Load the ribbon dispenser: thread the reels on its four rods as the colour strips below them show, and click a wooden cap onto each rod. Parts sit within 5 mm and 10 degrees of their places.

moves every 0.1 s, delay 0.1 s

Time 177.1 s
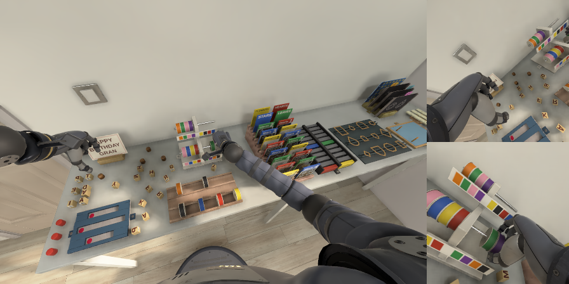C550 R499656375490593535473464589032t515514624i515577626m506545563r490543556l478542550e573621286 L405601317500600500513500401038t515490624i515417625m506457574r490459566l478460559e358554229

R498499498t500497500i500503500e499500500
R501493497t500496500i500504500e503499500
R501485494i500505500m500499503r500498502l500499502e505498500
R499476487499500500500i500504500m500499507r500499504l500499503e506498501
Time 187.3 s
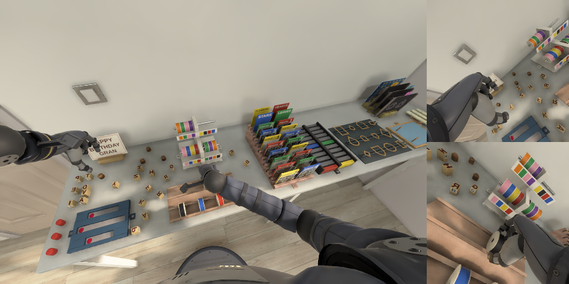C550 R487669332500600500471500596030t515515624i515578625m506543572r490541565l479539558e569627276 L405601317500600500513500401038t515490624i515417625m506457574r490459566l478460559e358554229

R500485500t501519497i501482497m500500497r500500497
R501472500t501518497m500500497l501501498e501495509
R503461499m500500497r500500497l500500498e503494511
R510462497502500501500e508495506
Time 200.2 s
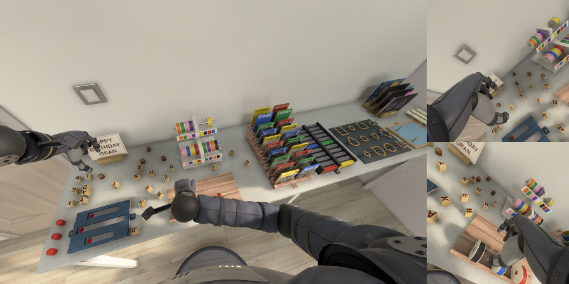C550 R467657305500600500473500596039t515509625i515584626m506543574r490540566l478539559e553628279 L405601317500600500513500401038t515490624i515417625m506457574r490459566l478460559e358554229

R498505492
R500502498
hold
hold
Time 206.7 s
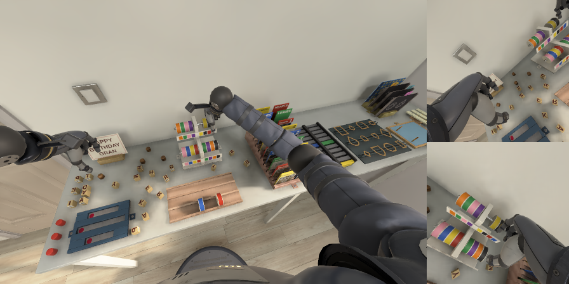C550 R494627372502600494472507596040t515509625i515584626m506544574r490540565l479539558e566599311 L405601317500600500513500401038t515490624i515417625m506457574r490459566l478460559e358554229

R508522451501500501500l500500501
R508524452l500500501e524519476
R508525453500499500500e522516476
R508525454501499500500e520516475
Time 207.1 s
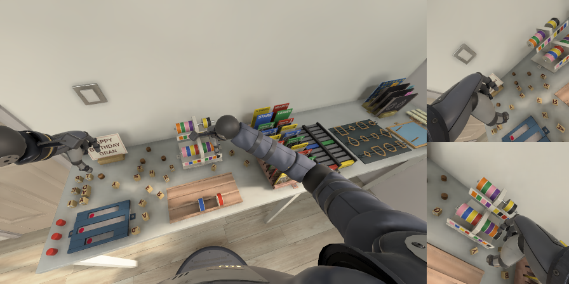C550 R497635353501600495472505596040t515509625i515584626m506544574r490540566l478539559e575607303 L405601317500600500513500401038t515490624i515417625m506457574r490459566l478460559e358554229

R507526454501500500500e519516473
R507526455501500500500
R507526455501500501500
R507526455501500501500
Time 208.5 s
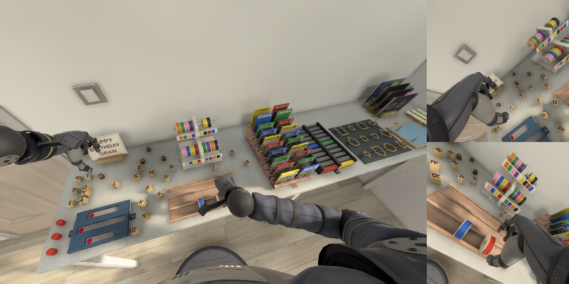C550 R504659312500600500472500596040t515509625i515584626m506544574r490540566l478539559e592619274 L405601317500600500513500401038t515490624i515417625m506457574r490459566l478460559e358554229

R498510500
R497515499
R498519500
R499517500
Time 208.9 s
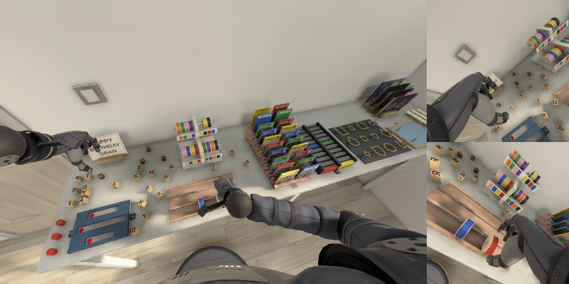C550 R504663312500600500472500596040t515509625i515584626m506544574r490540566l478539559e591620273 L405601317500600500513500401038t515490624i515417625m506457574r490459566l478460559e358554229

R500512500t500503500i500497500
R501506500t500511500i500489500
R500502500
R500501500t500501500i500498500
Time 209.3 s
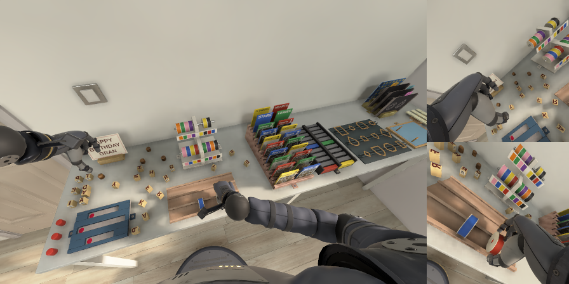C550 R503669312500600500471500596036t515512625i515581626m506544574r490540566l478539559e590621272 L405601317500600500513500401038t515490624i515417625m506457574r490459566l478460559e358554229

Rt501504499i501497499
Rt501511498i501490498m500500497r500500497l501501498
R500499500t502517497i502484497
R500493500t501516498i501486498m500500497r500500497l501501497
R501484500t501519497i502482497m500500497r500500497l501500498
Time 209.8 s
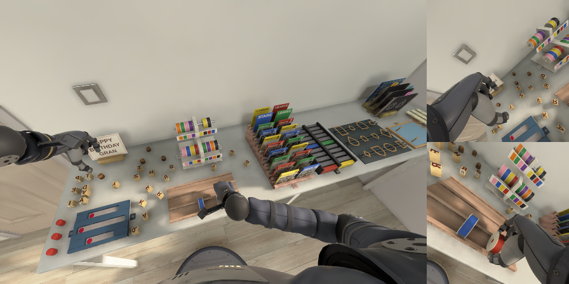C550 R503669312500600500472500596030t515515624i515577625m506544572r490540564l479539558e590621272 L405601317500600500513500401038t515490624i515417625m506457574r490459566l478460559e358554229

R501472503m500500497l500500498e501495511
R502464509m500500497r500500497l500500498e500492517
R504468522m500500497r500500497l500500498e500490521
R507477536498500499500e501487523
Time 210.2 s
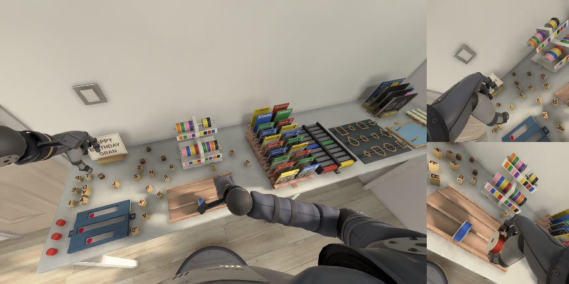C550 R504657314500600500472500596030t515515624i515577625m506544568r490540561l479540555e591619276 L405601317500600500513500401038t515490624i515417625m506457574r490459566l478460559e358554229

R509484545m500500497r500501497l500501498
R510488549498500500500
R510490550m500500497l500501498
R510490550499500500500
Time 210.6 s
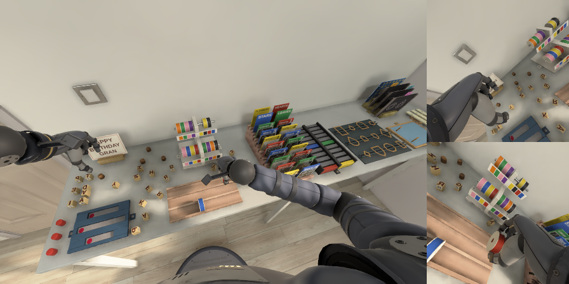C550 R507650332501600497472503596030t515515624i515577625m506544565r490541558l478540552e591613285 L405601317500600500513500401038t515490624i515417625m506457574r490459566l478460559e358554229

R509491550499500499500m500501498r500501499l500501499
R508490550499500499500e493485523
R506490550499500500500
R504490551499500500500r500501499
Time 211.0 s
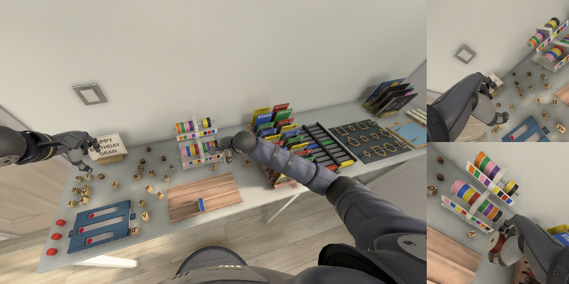C550 R511645354502600495472505596030t515515624i515577625m506545563r490542557l478541551e588607295 L405601317500600500513500401038t515490624i515417625m506457574r490459566l478460559e358554229

R501491550499500500500
R498490550499500500500
R494490550499500499500
R489490549499500499500
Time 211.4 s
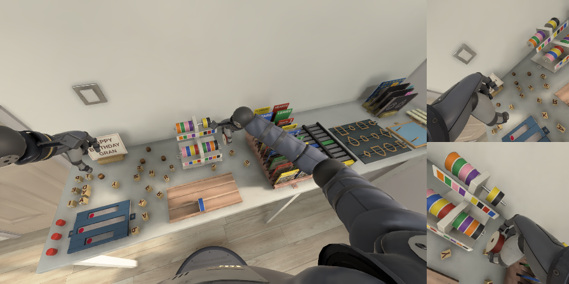C550 R512641377502600492471508595030t515515624i515577625m506545562r490543556l478542551e580601306 L405601317500600500513500401038t515490624i515417625m506457574r490459566l478460559e358554229

R484491545
R481492540500501500500
R484495528500501499500
R488497516500500499500
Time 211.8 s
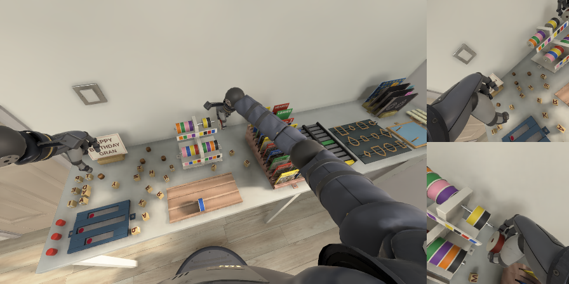C550 R506637397502599490472510595030t515515624i515577625m506545562r490543556l478542551e562592316 L405601317500600500513500401038t515490624i515417625m506457574r490459566l478460559e358554229

R494499507
hold
hold
hold
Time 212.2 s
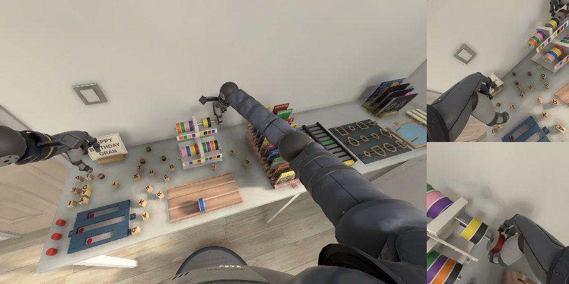C550 R502636401503599490472511595030t515515624i515577625m506545562r490543556l478542551e555589318 L405601317500600500513500401038t515490624i515417625m506457574r490459566l478460559e358554229

R497501498
R494502497
R491501497
R489500496
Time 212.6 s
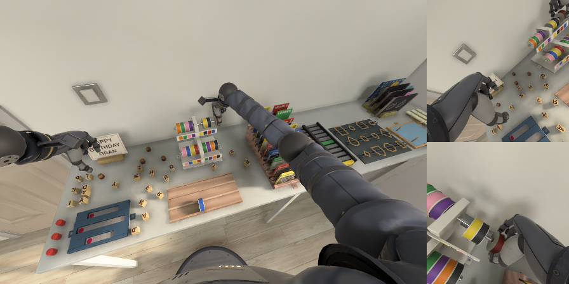C550 R501637401503599490472511595030t515515624i515577625m506545562r490543556l478542551e555589318 L405601317500600500513500401038t515490624i515417625m506457574r490459566l478460559e358554229

R484500495
R480500494t502514498i501487498
R483500495t500505500i500495500
R487500496t500499500i500501500
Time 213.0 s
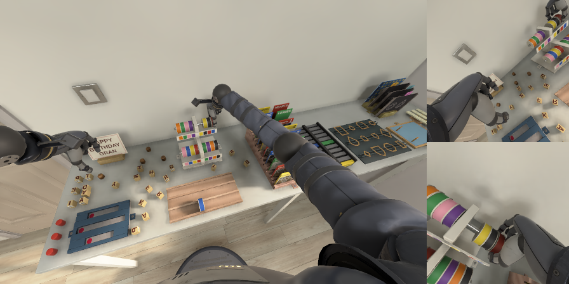C550 R494637399503599490472511595030t515515624i515577625m506545562r490543556l478542551e551589318 L405601317500600500513500401038t515490624i515417625m506457574r490459566l478460559e358554229

R493500498t500498500i500502500
R498499499t500497500i500503500
R500492501t500496500i500504500e503494503
R500483501i500504500m500500501r500500501
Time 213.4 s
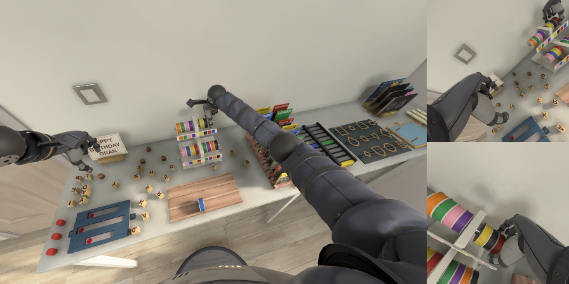C550 R491637398503599490472511595034t515513624i515579625m506545562r490543556l478542551e549589318 L405601317500600500513500401038t515490624i515417625m506457574r490459566l478460559e358554229

R499473497t500497500i500504500m500499505r500497503l500500503
R499469490i500502500m500498507r500498506l500499503
R499477475501500501500m500499508r500499504l501498506
R498489459m500500506r500500503
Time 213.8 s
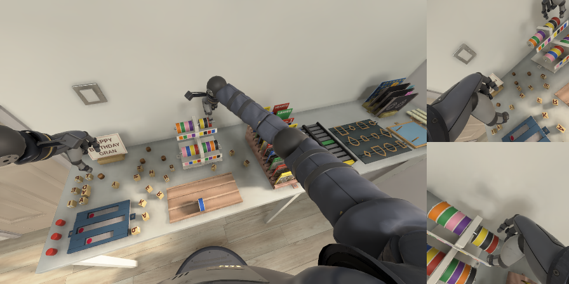C550 R490626396503599490472510595039t515509624i515584626m506544567r490540559l478541553e552586320 L405601317500600500513500401038t515490624i515417625m506457574r490459566l478460559e358554229

R498502449501500500500m500500505r500500502l500500503
R497509447501500500500m500500503r500500502l500500502
R496515447501500500500r500500502l500500502e519522484
R496519448501500500500r500500502e517521483
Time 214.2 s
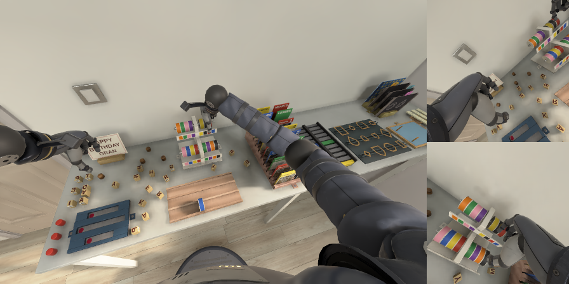C550 R489625376502600493472507596040t515509624i515584626m506543574r490540563l478540558e562595314 L405601317500600500513500401038t515490624i515417625m506457574r490459566l478460559e358554229

R497522449501500500500r500500502e514522481
R497523450r500500502l501499501e511522480
R497524451500500501500e509521480
R497525451501500501500e508520479
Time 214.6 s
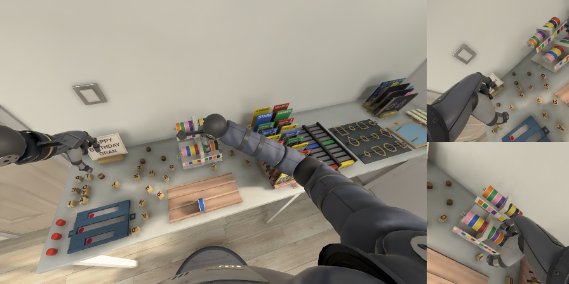C550 R488634353502600495472505596040t515509624i515584626m506543574r490540565l479539559e568605306 L405601317500600500513500401038t515490624i515417625m506457574r490459566l478460559e358554229

R497526452e507520478
R497526452501500500500e504519478
R497525452501500500500e503519477
R497525452501500500500e502518476
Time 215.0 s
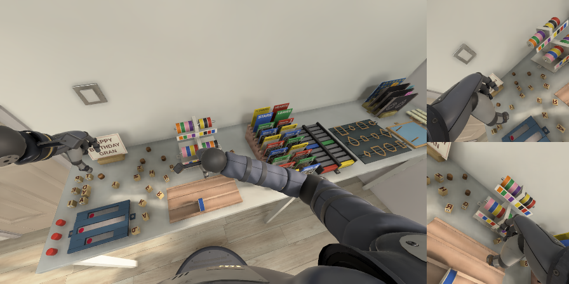C550 R486646332501600497472503596040t515509624i515584626m506543574r490540566l479539560e572614297 L405601317500600500513500401038t515490624i515417625m506457574r490459566l478460559e358554229

R497524454501500500500e501516476
R497522457501500500500e501514478
R498517468501501500500e500511483
R499511480
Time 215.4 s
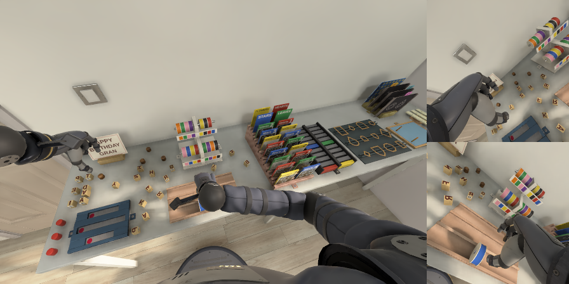C550 R485656311500600499472501596040t515509624i515584626m506543574r490540566l479539560e572621286 L405601317500600500513500401038t515490624i515417625m506457574r490459566l478460559e358554229

R499505491500500500500
hold
hold
hold
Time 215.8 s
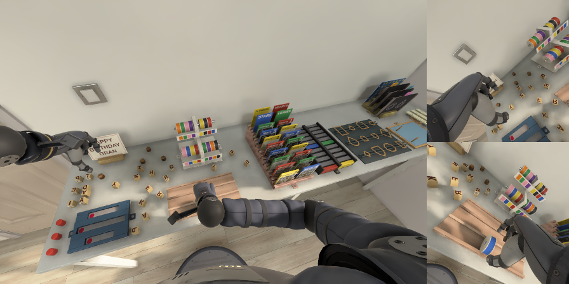C550 R485659306500600500473500596040t515509624i515584626m506543574r490540566l479539560e572623283 L405601317500600500513500401038t515490624i515417625m506457574r490459566l478460559e358554229

hold
R500505500
R499510500500499500500
R499515500
R499519500
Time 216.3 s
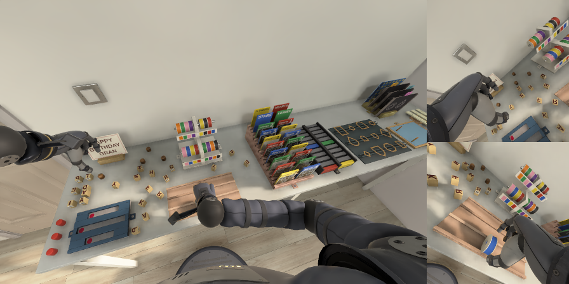C550 R485661306500600500472500596040t515509624i515584626m506543574r490540566l479539560e572623282 L405601317500600500513500401038t515490624i515417625m506457574r490459566l478460559e358554229

R499517500
R499512500t500504500i500496500
R500506500t500512500i500489500
R500502500t500507500i500492500
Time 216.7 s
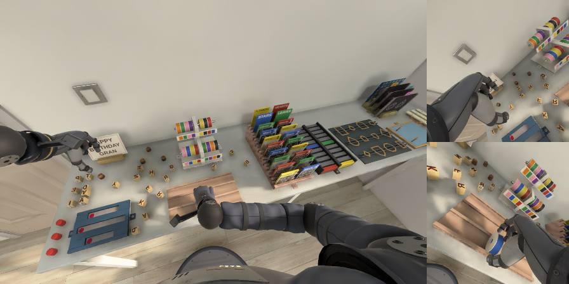C550 R484668306500600500472500596039t515509624i515583626m506543574r490540566l479539560e572624280 L405601317500600500513500401038t515490624i515417625m506457574r490459566l478460559e358554229

Rt500505500l500500499
Rt501510499i501491499m500500497r500500497l500500498
Rt502517497i502485497l500500497
R501499500m500500497l501500497
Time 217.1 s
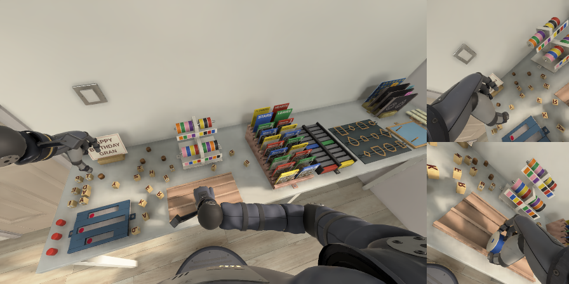C550 R484669306500600500472500596031t515515624i515577626m506543573r490540564l479539559e572624280 L405601317500600500513500401038t515490624i515417625m506457574r490459566l478460559e358554229

R500493500t501519497i501482497m500500497r500500497
R500485500i501482497m500500497l501501497e500497507
R501472503m500500497r500500497e500494511
R505464508m500500497r500500497l500500498e501493513
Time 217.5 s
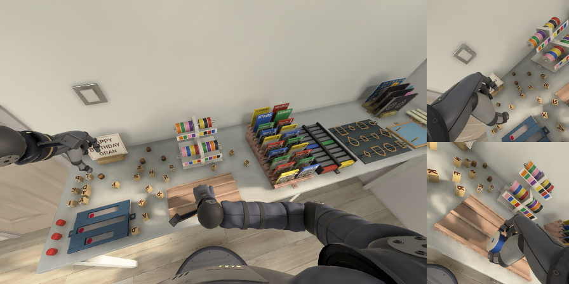C550 R484664306500600500472500596029t515516624i515577625m506543569r491540561l480539555e572624282 L405601317500600500513500401038t515490624i515417625m506457574r490459566l478460559e358554229

R511468520m500500497l500500498e508489515
R518477532499500500500m500500497r499501497l500500498e515485516
R522485541498500500500e521482516
R524490544m500501498l500501499
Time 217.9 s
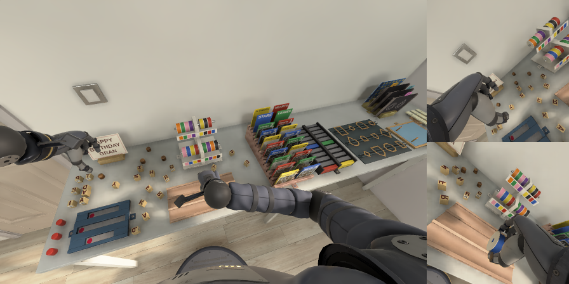C550 R490651317500600499472501596029t515516624i515577625m506543565r490541558l479540553e576619288 L405601317500600500513500401038t515490624i515417625m506457574r490459566l478460559e358554229

R525491545499500499500
R525491545499500499500
R524491545499500500500m500501499r500501499l500501499
R524492545499500500500
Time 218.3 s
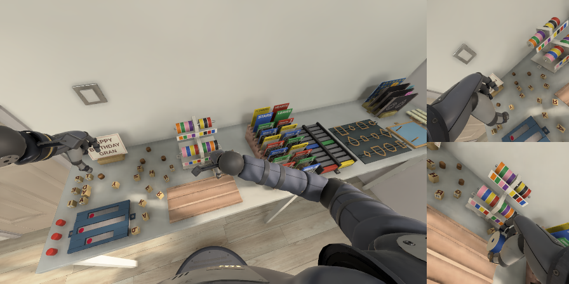C550 R501647337501600497472503596030t515516624i515577625m506544564r490541557l479540552e584611294 L405601317500600500513500401038t515490624i515417625m506457574r490459566l478460559e358554229

R523492545499500500500e511481513
R521491546499500500500t500518497r500502499
R517490548499500500500
R512491549499500499500
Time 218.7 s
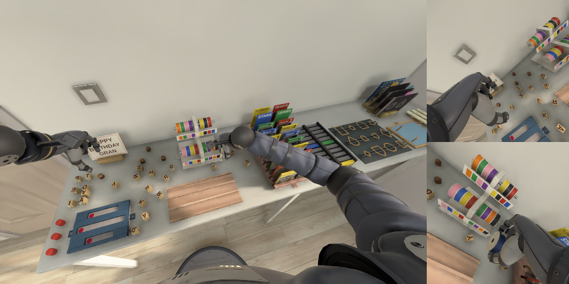C550 R510643357501600495472506596030t515516624i515577625m506545563r490543556l478541551e589603299 L405601317500600500513500401038t515490624i515417625m506457574r490459566l478460559e358554229

R506491550499500499500
R501491551499500500500
R495491550499500500500
R488492548499500499500
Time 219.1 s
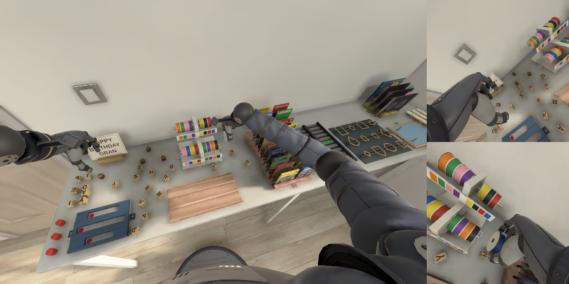C550 R513640380502600492472508596030t514516624i515577625m506545563r490543556l478541551e582597307 L405601317500600500513500401038t515490624i515417625m506457574r490459566l478460559e358554229

R481493544499500499500
R478493539
R481495528
R488498516
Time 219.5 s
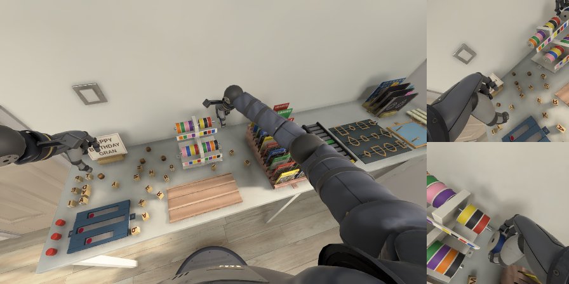C550 R505636398503599490471511595030t514516624i515577625m506545563r490543556l478541551e564590317 L405601317500600500513500401038t515490624i515417625m506457574r490459566l478460559e358554229

R494499507500500500500
hold
hold
R500501499
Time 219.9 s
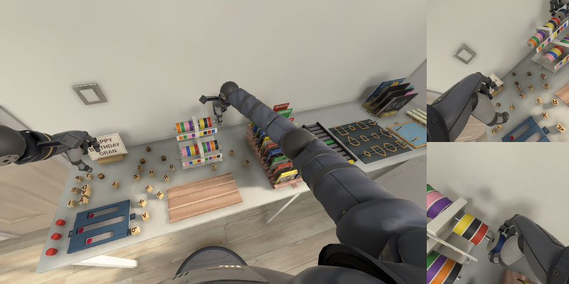C550 R502636401503599490472511595030t514516624i515577625m506545563r490543556l478541551e557587319 L405601317500600500513500401038t515490624i515417625m506457574r490459566l478460559e358554229

hold
hold
R498501498
R495502497
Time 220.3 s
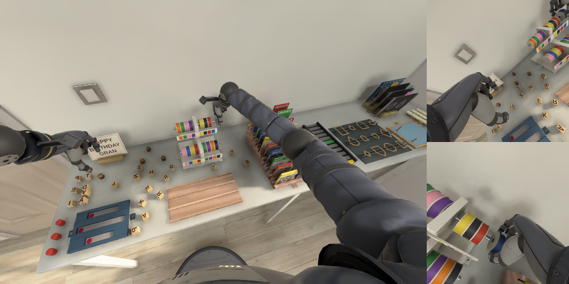C550 R502636401503599490472511595030t514516624i515577625m506545563r490543556l478541551e557587319 L405601317500600500513500401038t515490624i515417625m506457574r490459566l478460559e358554229

R492502497
R490501497e495497501
R486500496
R483499495
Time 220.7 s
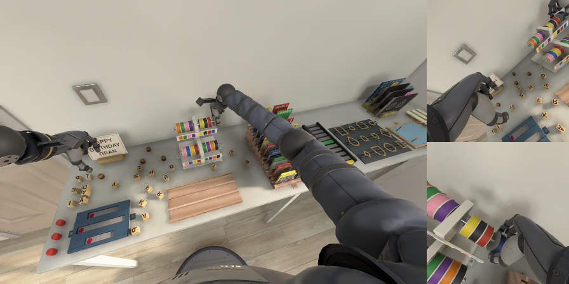C550 R498637400503599490472510595030t513516624i515577625m506545563r490543556l478541551e556587319 L405601317500600500513500401038t515490624i515417625m506457574r490459566l478460559e358554229

R485500495
R488500497t502514498i502486498
R494500498t501505500i501495500
Rt500499500i500501500
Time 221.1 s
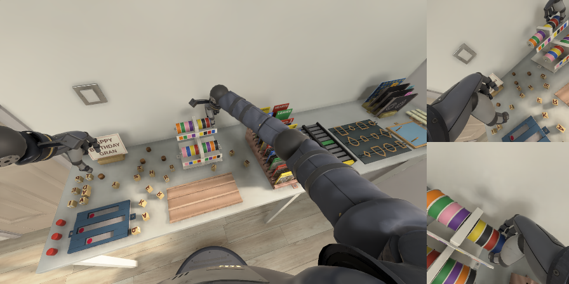C550 R492637398503599490472511595030t514516624i515577625m506545563r490543556l478541551e552587319 L405602317500600500513500401038t515490624i515417625m506457574r490459566l478460559e358554229

Rt500498500i500502500
Rt500497500i500503500
Rt500496500i500504500
Ri500504500m500499505r500498504l500500503
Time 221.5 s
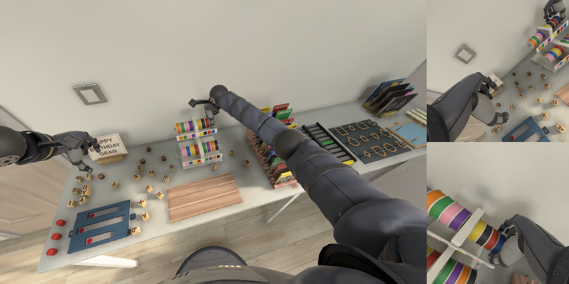C550 R492637398503599490472511595035t514513624i515580626m506545563r490543556l478541551e551587319 L405602317500600500513500401038t515490624i515417625m506457574r490459566l478460559e358554229

R500500500t501498500m500500506r500499503l500499503
R500499500i500501500m500500506r500498507l501498506
R500493501m500500506r500499504l500499504
R500484501m500499505r500500504l500500503
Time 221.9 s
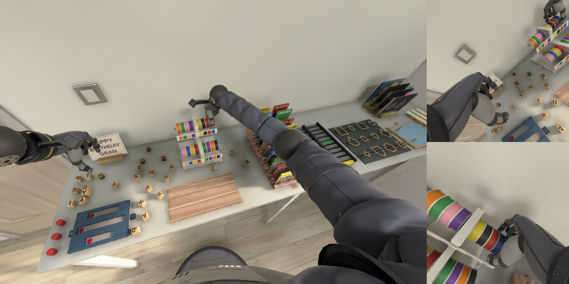C550 R492637398503599490472511595039t514511624i515584626m506545569r490541561l478540556e551587319 L405602317500600500513500401038t515490624i515417625m506457574r490459566l478460559e358554229

R500474498501500498500m500499504r500500502l500500502
R500469493502499496500r500500502
R501476480504498493500r500500502
R502486467506497489500r500500502l501500501
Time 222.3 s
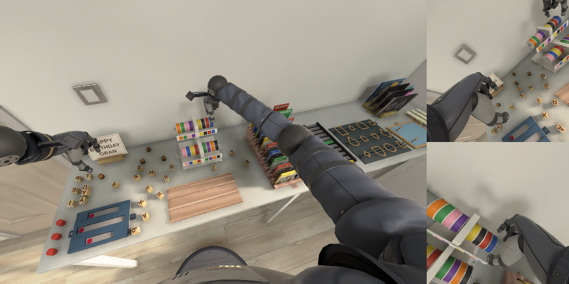C550 R493626396507599493471509595038t515510624i515584626m506544574r490541564l478540558e553584320 L405602317500600500513500401038t515490624i515417625m506457574r490459566l478460559e358554229

R498496459507496486500r500499501e515505497
R491502456507495485500r500499501
R485507456507495484500
R481511457508495484500
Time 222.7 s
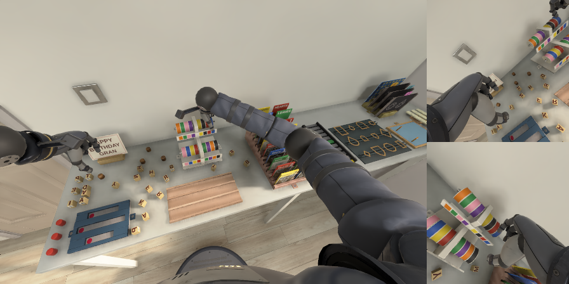C550 R491624378527596505466505594038t515510624i515584626m506544574r490540566l479540559e559586319 L405601317500600500513500401038t515490624i515417625m506457574r490459566l478460559e358554229

R477514458508495484500
R476516460508496484500
R474519464508496485500e466506496
R472522468508495485500
